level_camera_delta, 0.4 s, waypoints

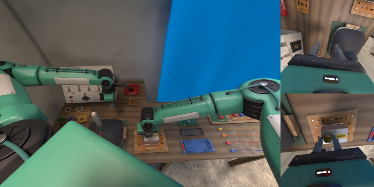R 38 631 249, 0 100 0, 99 0 12, 35. L -171 539 414, 0 100 1, 5 1 -100, 52. Base. Camera 728, 0 73 68, 100 0 0

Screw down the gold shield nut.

R501500500500403500465 L499501500501500500500 B500500500
